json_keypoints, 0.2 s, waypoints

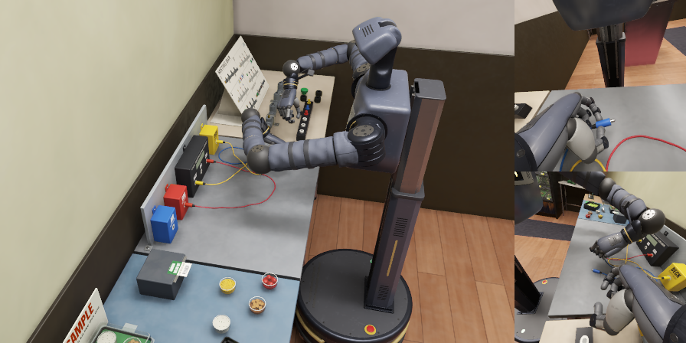R 339 -238 979, -38 15 -91, 37 93 0, 14, tips 17 26 107, 17 68 107, 6 44 74, -10 40 66, -21 39 60. L 365 -9 908, -12 39 -91, 91 41 5, 1, tips 17 -35 106, 21 -57 108, 7 -45 62, -10 -42 56, -22 -41 51. Base. Camera 144 1410 1985, 17 -77 -61, -98 -21 0
{"right": {"points": [384.5, -256.3, 1088.1, 332.3, -254.3, 978.7, 344.8, -222.5, 978.7], "thumb": [16.7, 26.4, 106.6], "index": [17.2, 67.6, 107.5], "middle": [6.1, 43.6, 74.0], "ring": [-9.7, 40.1, 66.3], "little": [-21.5, 39.1, 59.8]}, "left": {"points": [379.7, -56.2, 1017.3, 375.1, -5.1, 908.3, 355.5, -13.7, 907.2], "thumb": [17.4, -34.6, 106.2], "index": [20.6, -56.8, 107.6], "middle": [6.6, -45.1, 62.5], "ring": [-10.5, -42.0, 56.2], "little": [-21.9, -41.3, 51.2]}, "base": [0.0, 0.0, 0.000]}

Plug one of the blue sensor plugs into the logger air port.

{"right": {"points": [384.5, -256.2, 1088.1, 332.2, -254.3, 978.8, 344.8, -222.4, 978.7], "thumb": [16.6, 26.9, 106.0], "index": [16.8, 67.6, 107.5], "middle": [6.0, 43.7, 74.1], "ring": [-9.7, 40.1, 66.4], "little": [-20.4, 39.1, 59.8]}, "left": {"points": [387.9, -50.5, 1021.8, 391.6, 0.8, 912.9, 372.3, -4.3, 911.6], "thumb": [19.8, -44.6, 101.1], "index": [20.9, -46.3, 101.7], "middle": [6.7, -45.2, 62.4], "ring": [-10.5, -43.0, 55.3], "little": [-21.4, -41.1, 51.8]}}
